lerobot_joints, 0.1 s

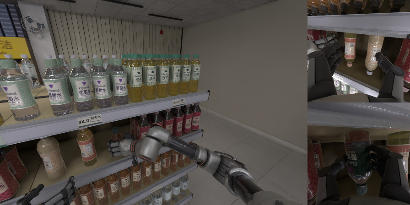R joints 50 39 -44 114 -152 57 127, 677 -120 1235, 87 35 -35, -38 93 0, 52, tips 0 -35 145, 23 34 147, 0 35 146, -23 32 146. L joints 32 46 -67 138 -24 -59 -19, 543 118 1233, 91 -39 -16, 40 92 0, 85, tips 0 53 145, 23 -51 147, 0 -50 147, -23 -51 147. Torso joints 878. Base. Camera 133 -42 1648, 83 -44 -35, -47 -88 0
{"right_j1.pos": 49.5, "right_j2.pos": 39.4, "right_j3.pos": -43.8, "right_j4.pos": 113.6, "right_j5.pos": -152.1, "right_j6.pos": 57.0, "right_j7.pos": 126.7, "right_grip.pos": 41, "right_thumb_x.pos": 0.0, "right_thumb_y.pos": -35.0, "right_thumb_z.pos": 144.8, "right_index_x.pos": 23.0, "right_index_y.pos": 34.2, "right_index_z.pos": 146.6, "right_middle_x.pos": 0.0, "right_middle_y.pos": 35.0, "right_middle_z.pos": 146.5, "right_ring_x.pos": -23.0, "right_ring_y.pos": 32.0, "right_ring_z.pos": 145.9, "left_j1.pos": 31.9, "left_j2.pos": 46.1, "left_j3.pos": -66.8, "left_j4.pos": 137.7, "left_j5.pos": -24.1, "left_j6.pos": -58.8, "left_j7.pos": -19.1, "left_grip.pos": 68, "left_thumb_x.pos": 0.0, "left_thumb_y.pos": 52.7, "left_thumb_z.pos": 145.0, "left_index_x.pos": 23.0, "left_index_y.pos": -51.2, "left_index_z.pos": 146.9, "left_middle_x.pos": 0.0, "left_middle_y.pos": -50.4, "left_middle_z.pos": 146.9, "left_ring_x.pos": -23.0, "left_ring_y.pos": -51.1, "left_ring_z.pos": 147.0, "t1.pos": 877.7, "forward.pos": 0.0, "left.pos": 0.0, "turn_left.pos": 0.0}

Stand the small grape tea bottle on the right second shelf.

{"right_j1.pos": 49.3, "right_j2.pos": 39.5, "right_j3.pos": -43.8, "right_j4.pos": 113.6, "right_j5.pos": -152.1, "right_j6.pos": 56.8, "right_j7.pos": 126.7, "right_grip.pos": 30, "right_thumb_x.pos": 0.0, "right_thumb_y.pos": -12.3, "right_thumb_z.pos": 139.4, "right_index_x.pos": 23.0, "right_index_y.pos": 17.5, "right_index_z.pos": 143.6, "right_middle_x.pos": 0.0, "right_middle_y.pos": 22.4, "right_middle_z.pos": 144.5, "right_ring_x.pos": -23.0, "right_ring_y.pos": 24.3, "right_ring_z.pos": 144.9, "left_j1.pos": 27.5, "left_j2.pos": 55.9, "left_j3.pos": -63.4, "left_j4.pos": 135.7, "left_j5.pos": -26.1, "left_j6.pos": -43.7, "left_j7.pos": -13.2, "left_grip.pos": 69, "left_thumb_x.pos": 0.0, "left_thumb_y.pos": 53.4, "left_thumb_z.pos": 144.9, "left_index_x.pos": 23.0, "left_index_y.pos": -51.4, "left_index_z.pos": 146.9, "left_middle_x.pos": 0.0, "left_middle_y.pos": -50.7, "left_middle_z.pos": 146.9, "left_ring_x.pos": -23.0, "left_ring_y.pos": -51.4, "left_ring_z.pos": 147.0, "t1.pos": 879.3, "forward.pos": 0.0, "left.pos": 0.0, "turn_left.pos": 0.0}
